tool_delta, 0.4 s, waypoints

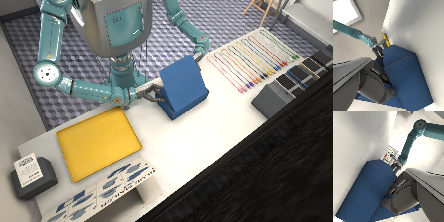R 35 807 532, 90 18 -39, 41 -11 91, 0, tips 14 37 123, 21 49 125, 5 53 122. L 202 808 658, 29 30 -91, 94 10 33, 3, tips 13 -36 123, 21 -52 125, 5 -55 122. Base. Camera 890, 5 87 50, 100 -6 0

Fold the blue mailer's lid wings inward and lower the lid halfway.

R502501501499501499500t503521491i498477488m499497499 L501500501500500500545t504528500i499480499m500478503 B500500500
